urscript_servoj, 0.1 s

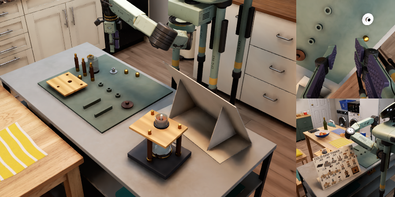R joints -33 114 64 121 56 98 -41, 507 -203 1011, 0 1 -100, -82 -57 0, 34. Torso joints 613. Base. Camera 1470 1071 1828, -56 -59 -58, -72 69 -1
servoj([-0.5786, 1.9868, 1.1230, 2.1157, 0.9790, 1.7103, -0.7131])
rq_move(183)
set_torso([0.613])
set_base([0.000, 0.000, 0.0000])

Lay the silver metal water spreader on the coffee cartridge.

servoj([-0.4222, 1.9504, 1.1655, 2.1258, 1.0303, 1.6884, -0.8546])
set_base([0.000, 0.000, 0.0002])
